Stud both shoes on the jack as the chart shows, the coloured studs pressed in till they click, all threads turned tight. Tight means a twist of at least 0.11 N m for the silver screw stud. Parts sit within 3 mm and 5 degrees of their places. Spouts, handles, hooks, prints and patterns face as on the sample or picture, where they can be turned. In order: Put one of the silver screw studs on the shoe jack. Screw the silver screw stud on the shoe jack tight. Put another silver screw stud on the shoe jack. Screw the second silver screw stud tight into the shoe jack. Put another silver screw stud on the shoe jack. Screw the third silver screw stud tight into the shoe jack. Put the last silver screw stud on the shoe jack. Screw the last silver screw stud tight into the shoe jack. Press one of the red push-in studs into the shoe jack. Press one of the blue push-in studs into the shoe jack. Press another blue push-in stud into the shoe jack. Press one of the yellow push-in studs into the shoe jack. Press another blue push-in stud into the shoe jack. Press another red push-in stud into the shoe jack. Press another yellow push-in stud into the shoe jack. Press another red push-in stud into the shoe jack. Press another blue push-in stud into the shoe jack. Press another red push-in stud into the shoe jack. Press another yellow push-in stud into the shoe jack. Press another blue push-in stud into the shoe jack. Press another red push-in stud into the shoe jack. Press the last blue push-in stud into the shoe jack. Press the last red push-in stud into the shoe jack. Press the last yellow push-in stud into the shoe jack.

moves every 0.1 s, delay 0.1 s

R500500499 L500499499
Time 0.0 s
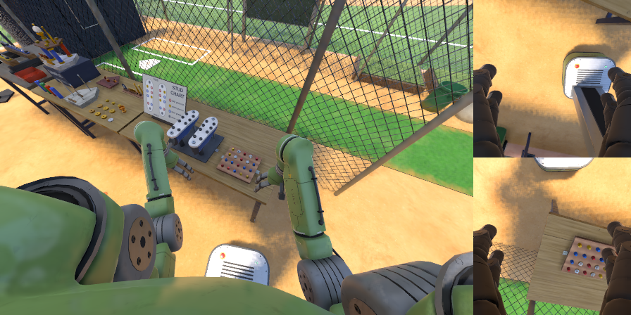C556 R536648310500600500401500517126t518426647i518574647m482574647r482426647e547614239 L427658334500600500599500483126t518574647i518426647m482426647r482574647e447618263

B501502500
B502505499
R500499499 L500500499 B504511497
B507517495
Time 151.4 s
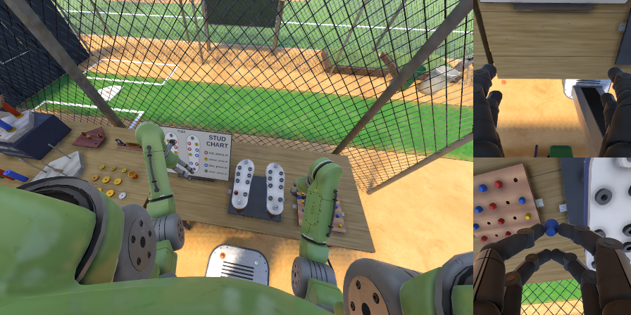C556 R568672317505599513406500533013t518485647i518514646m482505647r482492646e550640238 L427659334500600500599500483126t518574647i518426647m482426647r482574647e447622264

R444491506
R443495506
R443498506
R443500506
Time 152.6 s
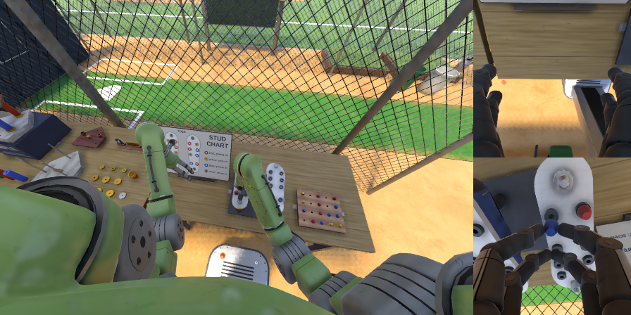C556 R510676323505599513406501533013t518485647i518514646m482505647r482492646e539640251 L427659334500600500599500483126t518574647i518426647m482426647r482574647e447622264

hold
R501500499
R501501499
R501504499
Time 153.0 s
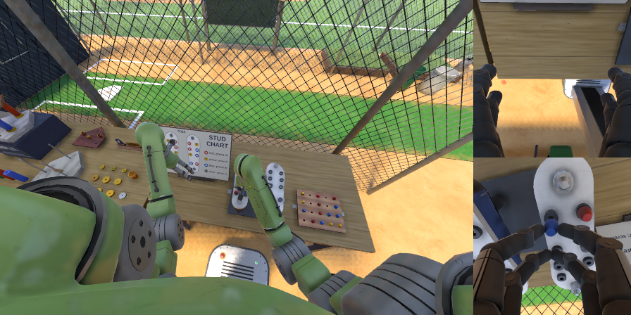C556 R509677323504599513406500533013t518485647i518514646m482505647r482492646e539641251 L427659334500600500599500483126t518574647i518426647m482426647r482574647e447622264

R502507499
R502508499
R501507499
R501506499
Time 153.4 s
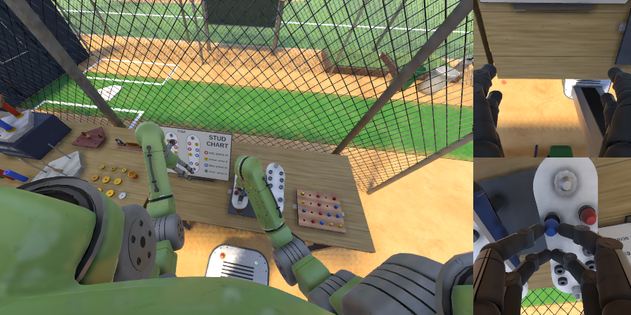C556 R510680323504599513406500533013t518485647i518514646m482505647r482492646e540641250 L427659334500600500599500483126t518574647i518426647m482426647r482574647e447622264

R501505499
hold
Ri500495499
Ri500494499
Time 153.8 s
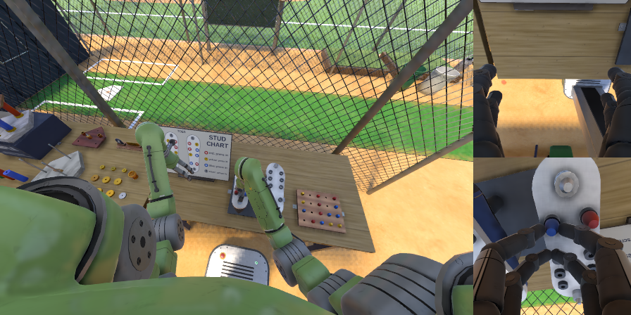C556 R510681323504599513406500533013t518486646i518515646m482505647r482492646e540642249 L427659334500600500599500483126t518574647i518426647m482426647r482574647e447622264

hold
R501501499t500507497i500487495m500487493r500512494
R501503499t500522489i500467481m500467478r500532480
R501506499t500536475i500450459m500452454r500548456
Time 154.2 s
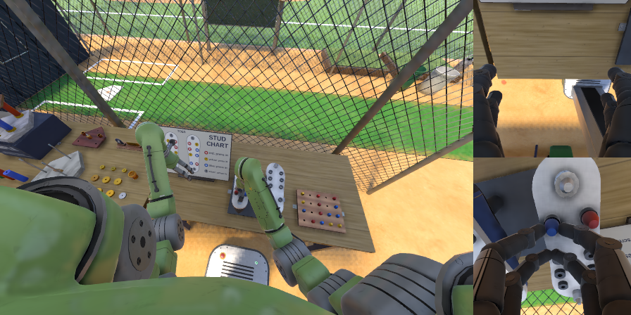C556 R510681323504599513406500533012t518486646i518514646m482504646r482493646e540642249 L427659334500600500599500483126t518574647i518426647m482426647r482574647e447622264

R501508498t501542465i500445444m500448437r500553440
R501510498t501542466i500445445m500448438
R500512498t501540467r500552441
R500513498t500540469i500445446r500552442
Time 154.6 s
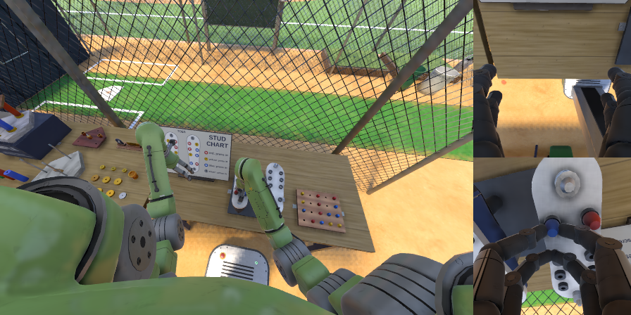C556 R510682324504599513405499533009t519488643i518513645m482503645r482494645e540642250 L427659334500600500599500483126t518574647i518426647m482426647r482574647e447622265

R500513498
R501512498500500499500
R501509498
R501504497
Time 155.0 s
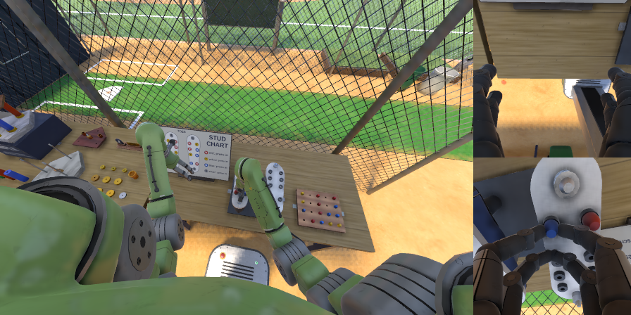C556 R510683325504599513405499532009t518487642i518512644m482503645r482494645e540642251 L427659334500600500599500483126t518574647i518426647m482426647r482574647e447622265

R501501498
R501498498
R501497497
hold
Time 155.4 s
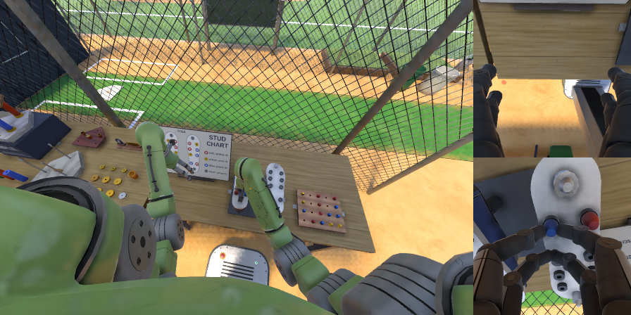C556 R510682323504599513405500532008t518487643i518512644m482503645r482494645e540642249 L427659334500600500599500483126t518574647i518426647m482426647r482574647e447622264

hold
R501499498t500533480i500454464m500455458r500545460
R501500498t500512495i500481491m500481489r500519490
R501499498t500499500i500500501m500500501r500500501
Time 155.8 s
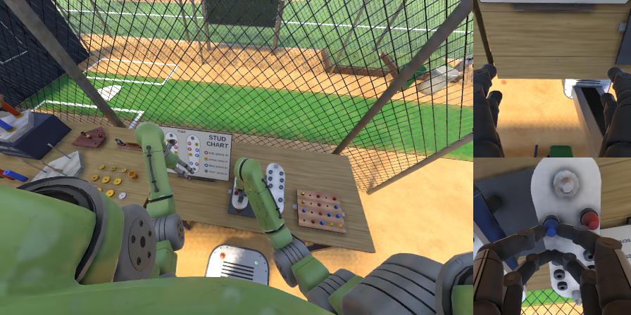C556 R510682323504599513405500532009t518487643i518513645m482503645r482494645e540642249 L427659334500600500599500483126t518574647i518426647m482426647r482574647e447622264

R501498498t500499500i500501500m500501500r500499500
R501496498t500498499i500500499m500501499r500499499
R501492499t500498500i500500499m500501499r500499499
R501484499t500497500i500501499m500501499r500499499
